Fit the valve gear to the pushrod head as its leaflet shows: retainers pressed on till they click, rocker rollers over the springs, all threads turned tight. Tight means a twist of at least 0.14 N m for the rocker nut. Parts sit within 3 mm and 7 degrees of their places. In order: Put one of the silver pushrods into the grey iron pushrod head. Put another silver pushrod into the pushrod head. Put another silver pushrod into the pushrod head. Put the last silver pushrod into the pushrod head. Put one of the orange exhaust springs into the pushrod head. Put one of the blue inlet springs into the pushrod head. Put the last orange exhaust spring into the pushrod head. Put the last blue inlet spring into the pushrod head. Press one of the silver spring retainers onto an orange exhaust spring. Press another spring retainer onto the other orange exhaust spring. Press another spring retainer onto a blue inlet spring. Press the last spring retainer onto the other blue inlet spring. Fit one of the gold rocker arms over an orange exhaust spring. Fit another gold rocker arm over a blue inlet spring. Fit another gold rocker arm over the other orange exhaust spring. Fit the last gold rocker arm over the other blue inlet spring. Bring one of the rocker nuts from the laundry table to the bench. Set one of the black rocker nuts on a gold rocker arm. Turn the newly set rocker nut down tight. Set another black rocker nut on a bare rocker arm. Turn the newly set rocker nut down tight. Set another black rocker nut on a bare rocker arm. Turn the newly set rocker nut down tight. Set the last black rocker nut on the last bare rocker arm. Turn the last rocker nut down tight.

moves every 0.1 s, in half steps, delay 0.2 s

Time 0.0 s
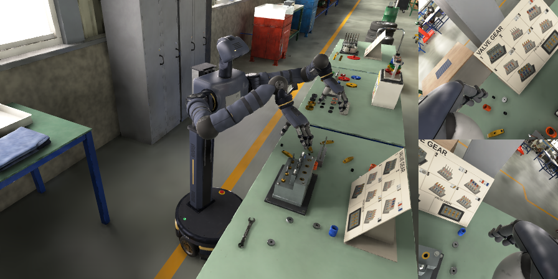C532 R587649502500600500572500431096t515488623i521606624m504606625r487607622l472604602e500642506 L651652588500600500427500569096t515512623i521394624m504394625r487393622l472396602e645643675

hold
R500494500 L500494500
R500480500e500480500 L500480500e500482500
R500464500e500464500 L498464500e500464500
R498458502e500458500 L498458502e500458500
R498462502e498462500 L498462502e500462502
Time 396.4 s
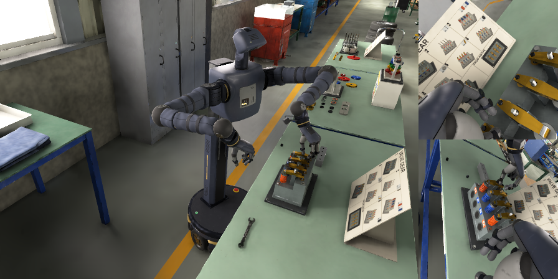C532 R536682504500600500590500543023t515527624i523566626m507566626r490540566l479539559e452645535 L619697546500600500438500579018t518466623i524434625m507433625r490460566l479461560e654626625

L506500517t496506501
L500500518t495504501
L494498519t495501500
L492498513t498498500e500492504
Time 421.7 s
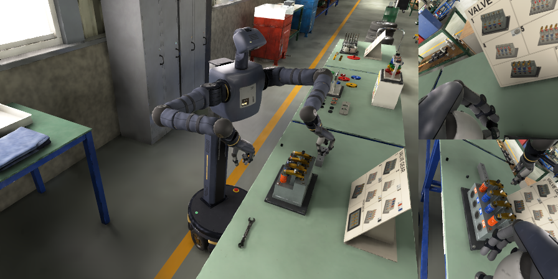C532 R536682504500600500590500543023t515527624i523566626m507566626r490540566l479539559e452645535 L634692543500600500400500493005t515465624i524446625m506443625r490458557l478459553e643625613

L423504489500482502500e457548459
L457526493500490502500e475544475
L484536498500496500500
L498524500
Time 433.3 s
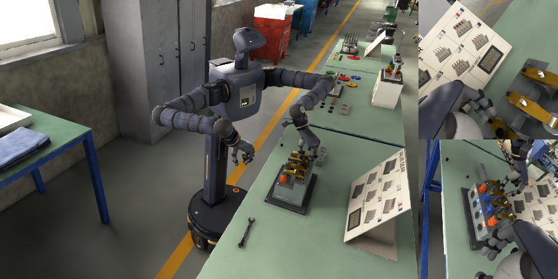C532 R536682505500600500590500543023t515527624i523566626m507566626r490540566l479539559e452645535 L616697538500600500438500579028t513477625i524434626m506433625r490460566l479461559e652636619

L490500483t505493499e488496486
L481500488t506496500e487492488
L478500495t505501501
L481500504t503504501
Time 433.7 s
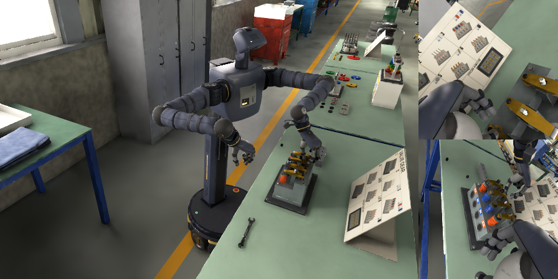C532 R536682504500600500590500543023t515527624i523566626m507566626r490540566l479539559e452645535 L616697534500600500438500579018t514466623i524434626m506433625r490460566l479461559e650636617

L485500510t501506501
L492500515t500506501
L498500518t498508501
L504500517t496507501
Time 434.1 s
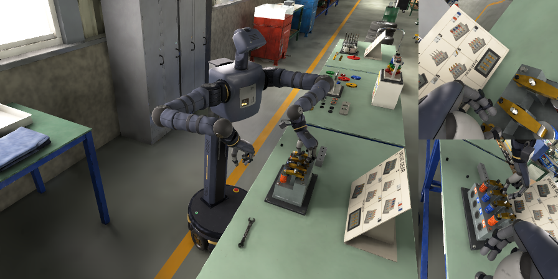C532 R536682504500600500590500543023t515527624i523566626m507566626r490540566l479539559e452645535 L612697535500600500438500579018t519467623i524434626m506433625r490460566l479461559e649635616

L508500513
L515500510t495502501
L518500504t496500500
L516500498t497498500
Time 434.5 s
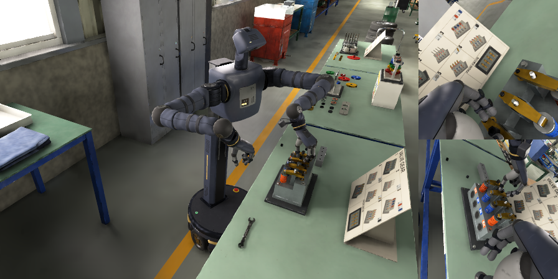C532 R536682505500600500590500543023t515527624i523566626m507566626r490540566l479539559e452645535 L613697538500600500438500578028t516477625i524434626m506433625r490460566l479461559e651635618

L513500492t499496499
L508500487t500496499
L502500484t501495499
L498500484t503494499
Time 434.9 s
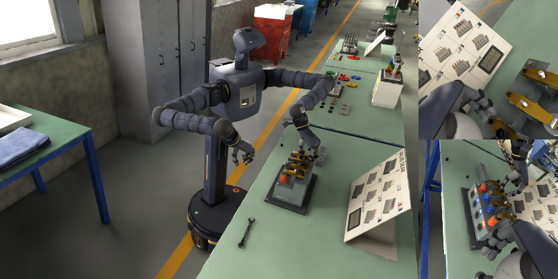C532 R536682505500600500590500543023t515527624i523566626m507566626r490540566l479539559e452645535 L616697537500600500438500578028t512477625i524434626m506433625r490460566l479461559e652635619

L492500483t505493500
L484500486t507494500
L479500493t509495500
L476500501t509500501
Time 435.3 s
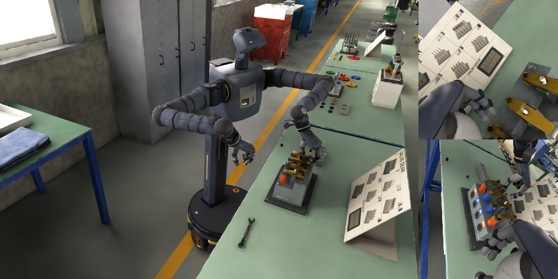C532 R536682505500600500590500543023t515527624i523566626m507566626r490540566l479539559e452645535 L616697534500600500438500578023t509471624i524434626m506433625r490460566l479461559e650636617

L479500510t507505501
L486502516t504508502
L496500518t500508501
L504500517t497504501
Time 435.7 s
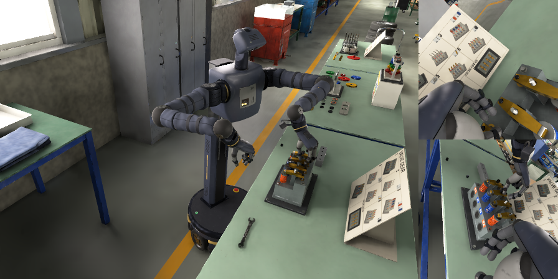C532 R536682504500600500590500543023t515527624i523566626m507566626r490540566l479539559e452645535 L612697535500600500438500579019t519468624i524434626m506433625r490460566l479461559e649636616

L508500513t495503500e509492511
L513500508t494501500
L518500504t494499499
L518500498t494497499
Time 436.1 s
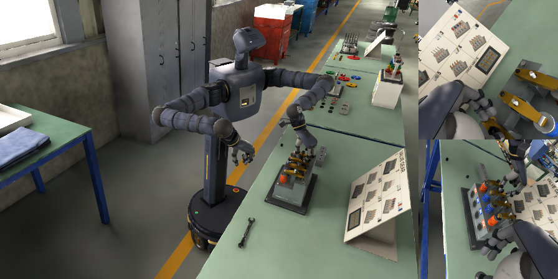C532 R536682504500600500590500543023t515527624i523566626m507566626r490540566l479539559e452645535 L613697538500600500438500579027t519475625i524434626m506433625r490460566l479461559e650635617

L517500492t495495499
L512500487t498494499
L504500482t501493499
L496502483
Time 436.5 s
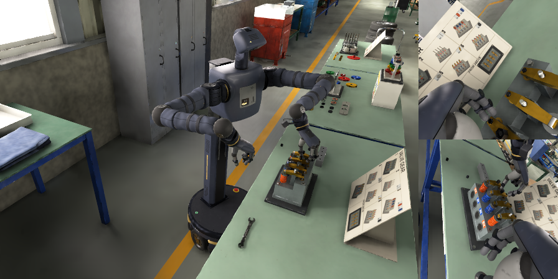C532 R536682505500600500590500543023t515527624i523566626m507566626r490540566l479539559e452645535 L616697537500600500438500578027t511476624i524434626m506433625r490460566l479461559e652635619

L490500487t504497500
L483500490t506498500
L480500496t507501501
L479502504t506505502
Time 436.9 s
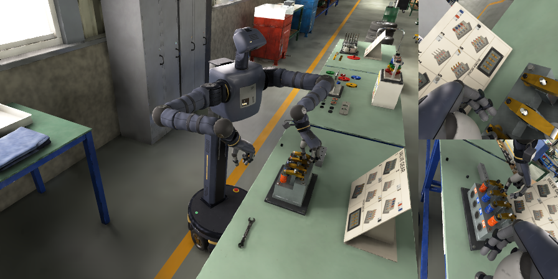C532 R536682505500600500590500543023t515527624i523566626m507566626r490540566l479539559e452645535 L616697534500600500438500579019t510468623i524434626m506433625r490460566l479461559e650636617

L481502510t505507502
L486502516t503510502
L494502519t499510502
L504500519t498507501
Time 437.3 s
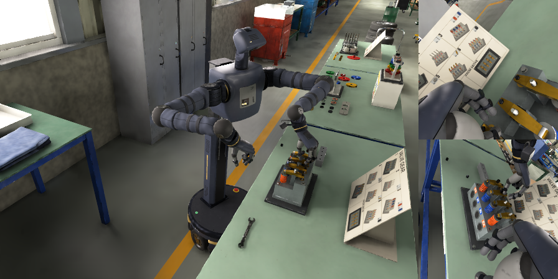C532 R536682504500600500590500543023t515527624i523566626m507566626r490540566l479539559e452645535 L612697534500600500438500579019t519467624i524434626m506433625r490460566l479461559e649636616

L506500517t497504501
L496500518t497501500e507492509
L490500517t498497499e502490504
L493500511
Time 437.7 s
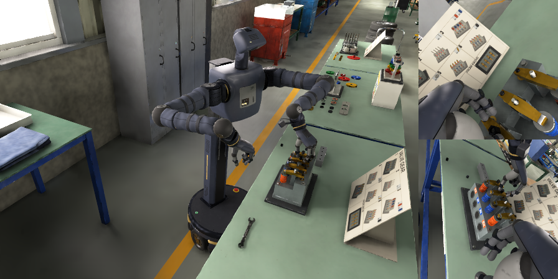C532 R536682505500600500590500543023t515527624i523566626m507566626r490540566l479539559e452645535 L612697538500600500438500578028t517477625i524434626m506433625r490460566l479461559e651636617

L496500503
hold
hold
L507500491
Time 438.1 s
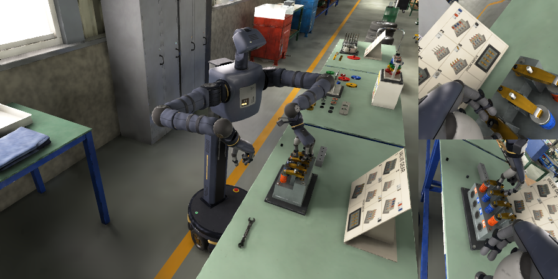C532 R536682505500600500590500543023t515527624i523566626m507566626r490540566l479539559e452645535 L611697540500600500438500578025t516473624i524434626m506433625r490460566l479461559e651634618

L514500484
L515500490
L516500498
L518500498t499496500
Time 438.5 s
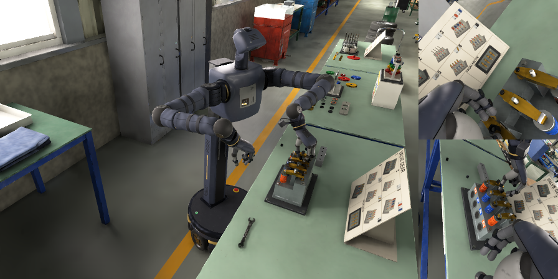C532 R536682505500600500590500543023t515527624i523566626m507566626r490540566l479539559e452645535 L613697538500600500438500579026t515475625i524434626m506433625r490460566l479461559e651635618

L519502494
L514502488t500493499
L508500483t501492499
L498500482t503491499
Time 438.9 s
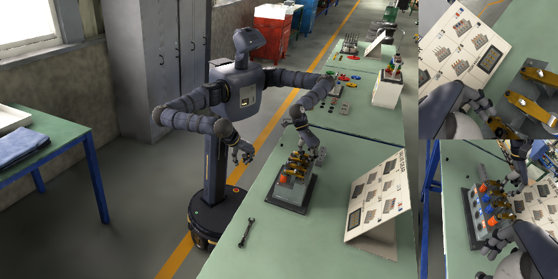C532 R536682505500600500590500543023t515527624i523566626m507566626r490540566l479539559e452645535 L616697538500600500438500579029t513478625i524434626m506433625r490460566l479461559e652635619

L492500483t505493499
L485498488t506495499
L481500494t506499500
L480500502t505503501
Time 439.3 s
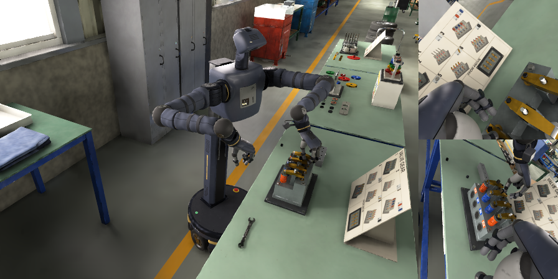C532 R536682505500600500590500543023t515527624i523566626m507566626r490540566l479539559e452645535 L616697534500600500438500579019t512467623i524434626m506433625r490460566l479461559e651636617

L483500508t503505501
L488500513t501507502
L496500518t499508502
L502500516t498506501
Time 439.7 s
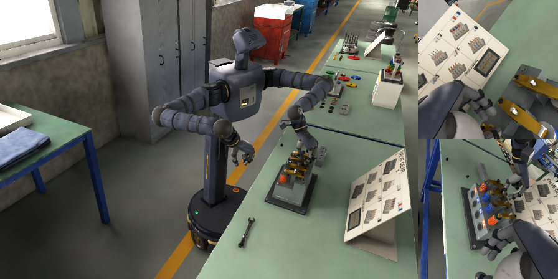C532 R536682504500600500590500543023t515527624i523566626m507566626r490540566l479539559e452645535 L612697535500600500438500579020t519469624i524434626m506433625r490460566l479461559e649636616

L508500515t496504500e509492511
L515500512t494502500
L517500506
L516500500t495497499
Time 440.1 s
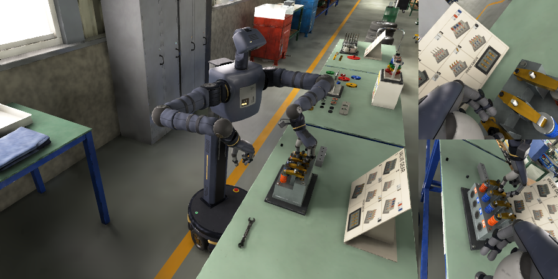C532 R536682504500600500590500543023t515527624i523566626m507566626r490540566l479539559e452645535 L613697538500600500438500579027t518476625i524434626m506433625r490460566l479461559e650635617

L515500494
L510500487t499496499
L504500484t501495499
L498500484t503496500
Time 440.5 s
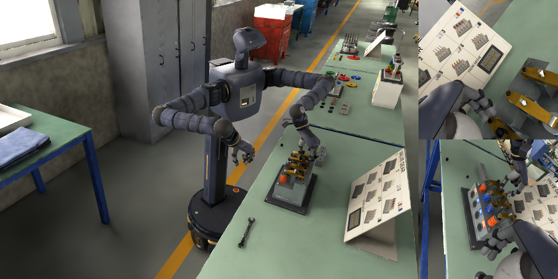C532 R536682505500600500590500543023t515527624i523566626m507566626r490540566l479539559e452645535 L616697538500600500438500578027t512476624i524434626m506433625r490460566l479461559e652635619

L492500485t504497500
L485500488t506497500
L481500494t507499500
L478500499t508503501
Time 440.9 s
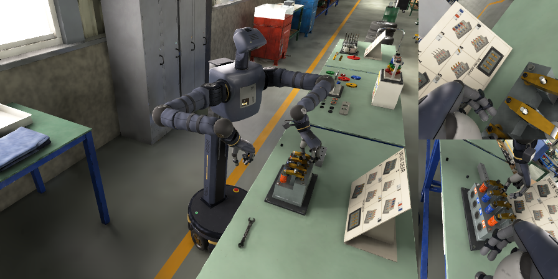C532 R536682505500600500590500543023t515527624i523566626m507566626r490540566l479539559e452645535 L616697534500600500438500579021t510470623i524434626m506433625r490460566l479461559e651636617

L479502508t506506502
L484502514t504508502
L494502519t500509502
L502500518t499507501
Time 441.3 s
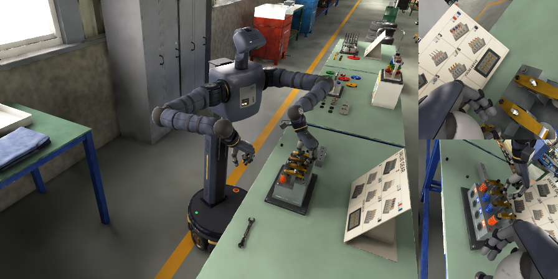C532 R536682504500600500590500543023t515527624i523566626m507566626r490540566l479539559e452645535 L612697534500600500438500579019t519467623i524434626m506433625r490460566l479461559e649636616

L508500515t497503501
L513500510t496500500
L515500506t496498500e507496509
L516500500t497496499e505496507
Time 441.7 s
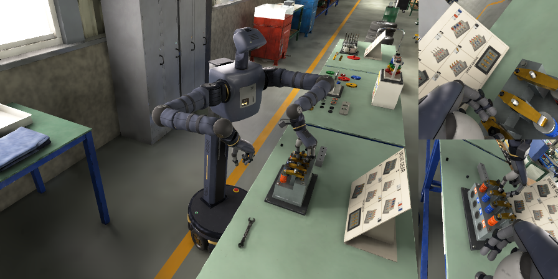C532 R536682505500600500590500543023t515527624i523566626m507566626r490540566l479539559e452645535 L613697538500600500438500579028t518476625i524434626m506433625r490460566l479461559e650636617

L517500494t497495499e503498504
L512500487t499494499e498500498
L506500483t501494499e495502493
L496500481t502494499e493504491
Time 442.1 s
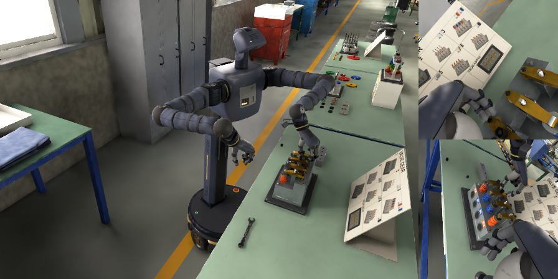C532 R536682505500600500590500543023t515527624i523566626m507566626r490540566l479539559e452645535 L616697538500600500438500579028t513477625i524434626m506433625r490460566l479461559e652635619

L490500485t504496499e489498489
L483500490e489498489
L479500493t507500500
L478500499
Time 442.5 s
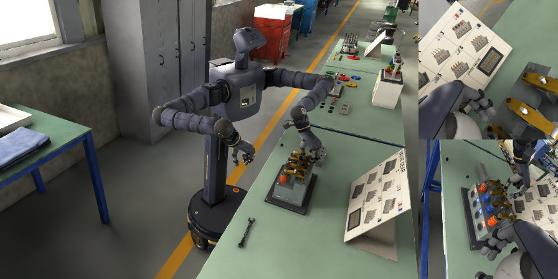C532 R536682505500600500590500543023t515527624i523566626m507566626r490540566l479539559e452645535 L616697534500600500438500578020t511469623i524434626m506433625r490460566l479461559e650635617

L481502508t506507502
L486502514t503508503
L492502517t501510503
L500500518t498509502
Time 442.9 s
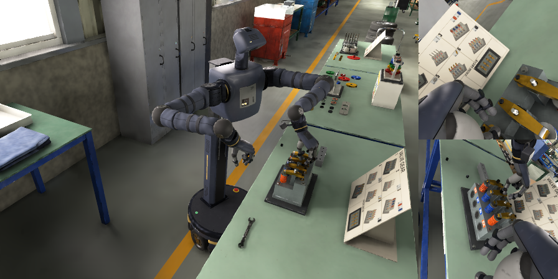C532 R536682504500600500590500543023t515527624i523566626m507566626r490540566l479539559e452645535 L612697535500600500438500579018t520467623i524434626m506433625r490460566l479461559e649635616

L506500519t497505501
L500500520t496503500
L490500519t496500500
L489498511t498497499
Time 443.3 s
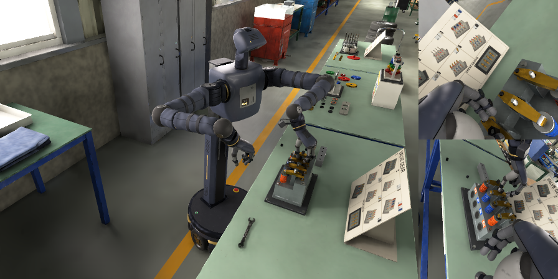C532 R536682505500600500590500543023t515527624i523566626m507566626r490540566l479539559e452645535 L612697538500600500438500578027t518476625i524434626m506433625r490460566l479461559e650635617

L496498503
Lt500497499
hold
Lt500497500i500503500m500503500
Lt500494499i499504499m500503499
